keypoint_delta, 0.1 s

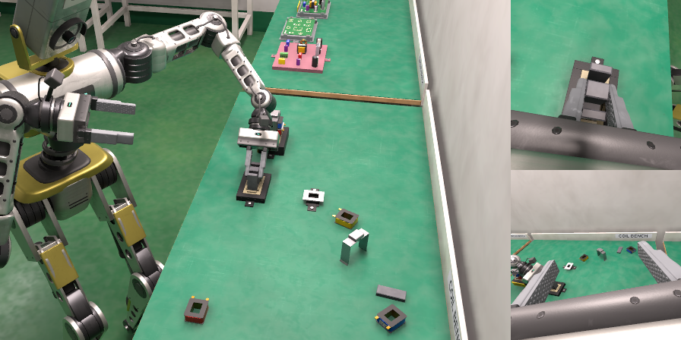R -240 545 916, 97 21 14, 15 -5 -99, 110. L -2 916 1265, -13 71 -70, -98 0 18, 27. Base. Camera 972, 0 58 81, 100 0 0

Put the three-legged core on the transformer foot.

R500500500 L500500500487500502513500498 B500500500
